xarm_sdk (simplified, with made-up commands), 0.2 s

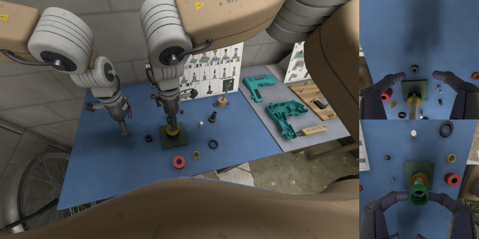R 333 -2 138, 0 0 -100, -99 -12 0, 33, tips 0 -26 129, 0 24 130. L 342 160 121, 0 0 -100, 99 11 0, 52, tips 0 35 134, 0 -34 134. Base. Head -6 57. Camera 89 -6 528, 53 -6 -85, -10 -99 0
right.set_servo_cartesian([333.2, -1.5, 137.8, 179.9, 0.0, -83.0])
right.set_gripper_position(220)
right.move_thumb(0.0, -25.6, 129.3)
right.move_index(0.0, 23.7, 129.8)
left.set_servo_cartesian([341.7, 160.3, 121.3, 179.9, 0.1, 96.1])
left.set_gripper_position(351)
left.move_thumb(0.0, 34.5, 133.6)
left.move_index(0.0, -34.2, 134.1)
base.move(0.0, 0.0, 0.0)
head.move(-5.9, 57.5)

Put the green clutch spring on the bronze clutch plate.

right.set_servo_cartesian([333.4, -1.4, 133.1, 179.9, 0.1, -83.0])
right.set_gripper_position(120)
right.move_thumb(0.0, -21.0, 127.5)
right.move_index(0.0, 16.1, 127.3)
left.set_servo_cartesian([341.7, 160.1, 121.3, 179.9, 0.1, 96.1])
left.set_gripper_position(352)
left.move_thumb(0.0, 34.6, 133.6)
left.move_index(0.0, -34.5, 134.2)
